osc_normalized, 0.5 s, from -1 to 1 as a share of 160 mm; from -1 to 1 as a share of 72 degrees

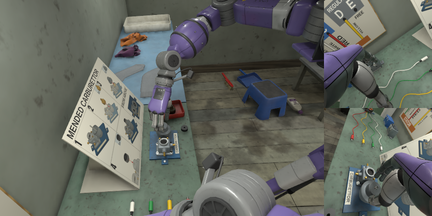R 513 -183 95, 0 0 -100, 42 91 0, 45, tips 15 17 124, 24 77 126, 7 77 126, -10 40 65. L 537 237 200, 0 0 -100, -100 0 0, 96, tips 15 12 123, 21 -106 124, 4 -106 125, -13 -107 122. Camera 500 348 623, 2 -76 -65, -100 2 -6

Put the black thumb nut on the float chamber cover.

[-0.325, -0.174, 0.070, 0.004, -0.003, 0.283, 0.06, 0.000, 0.000, 0.000, 0.000, 0.000, 0.000, 0.000, 0.000, 0.000, 0.000, 0.000, 0.007, 0.000, 0.000, 0.000, 0.000, 0.000, 0.000, -1.00, 0.000, 0.000, 0.000, 0.000, 0.000, 0.000, 0.000, 0.000, 0.000, 0.000, 0.000, 0.000]
